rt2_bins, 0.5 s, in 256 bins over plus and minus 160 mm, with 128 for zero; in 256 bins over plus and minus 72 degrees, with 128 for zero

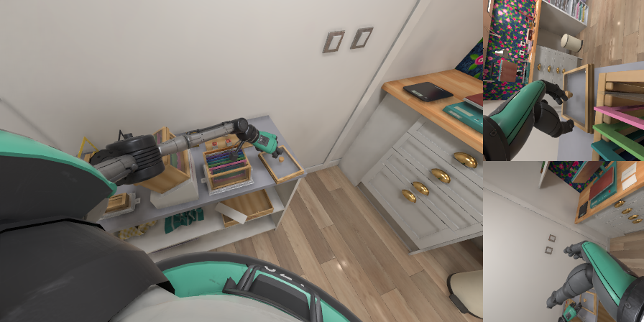R 417 -383 556, 52 86 3, 82 -48 -32, 96, tips 15 -12 123, 21 106 124, 4 106 125, -13 107 122, -28 104 102. L 589 111 80, 50 -3 -86, 4 100 -1, 42, tips 15 -19 124, 24 -76 125, 6 -76 125, -10 -40 66, -21 -39 59. Base. Head 22 51. Camera 71 28 662, 58 23 -78, 37 -93 0

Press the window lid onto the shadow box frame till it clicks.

0 128 128 128 128 128 128 0 128 128 128 128 128 128 128 128 128 128 128 128 128 128 128 131 116 128 128 129 135 139 128 128 128 128 128 128 128 128 128 128 128 128 128 128 128 128 128 128 128 128
